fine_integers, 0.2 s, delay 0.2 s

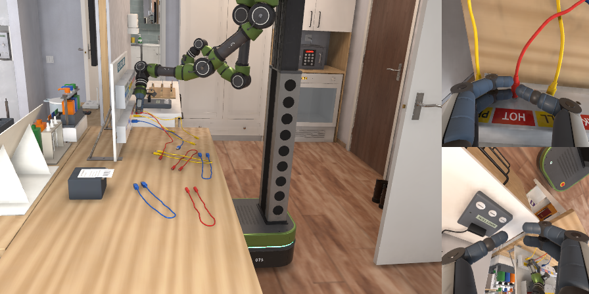R 424 -370 1033, 21 26 -94, -76 65 1, 21, tips 0 -20 130, 12 19 131, -12 19 131. L 680 70 906, 9 0 -100, 0 100 0, 3, tips 0 9 126, 12 -11 130, -12 -11 131. Base. Camera 540 2192 1429, -14 -94 -31, -99 13 5
42422,-36955,103272,-11882,25628,2132,2140,0,-1967,12958,1152,1889,13108,-1152,1877,13074,67973,7028,90603,-39,30484,-33,280,0,897,12607,1152,-1104,12983,-1152,-1081,13102,0,0,0

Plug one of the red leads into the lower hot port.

42286,-36937,103328,-11885,25627,2114,2126,0,-1961,12964,1151,1897,13100,-1151,1906,13122,69029,7202,90636,-170,30298,-9,0,0,-969,11119,1152,708,11842,-1151,753,11789,-27,1,4
